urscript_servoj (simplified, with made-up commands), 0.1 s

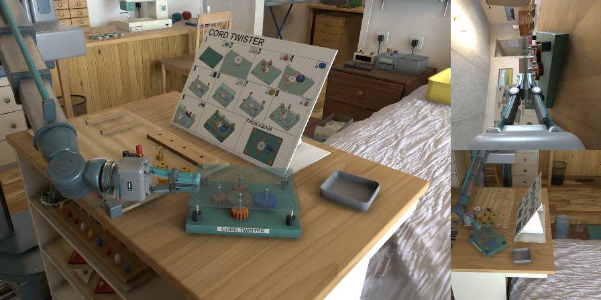R joints 12 66 140 140 107 -55 151, 886 13 60, 76 65 -1, -1 -1 -100, 4. Torso joints 675. Base. Camera 1342 -390 430, -61 66 -44, 73 69 2
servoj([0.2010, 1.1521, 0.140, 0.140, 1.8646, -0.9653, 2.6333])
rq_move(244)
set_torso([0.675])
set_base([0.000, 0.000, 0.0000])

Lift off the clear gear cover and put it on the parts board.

servoj([0.2095, 1.1882, 0.128, 0.128, 1.8471, -0.9872, 2.6748])
rq_move(255)
